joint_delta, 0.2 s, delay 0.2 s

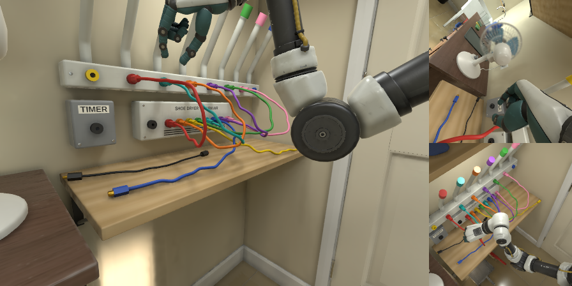R joints 53 9 118 31 -109 -34, 580 -214 1065, 46 -13 -88, 63 74 22, 11, tips 15 28 125, 15 66 125, 7 44 74, -10 40 66, -21 39 60. Torso joints 255. Base. Camera 342 155 979, 37 -91 -20, -92 -38 3

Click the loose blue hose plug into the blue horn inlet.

R502391475408505637501t500500500i500500500m499500500r500500500l500500500 B500500500
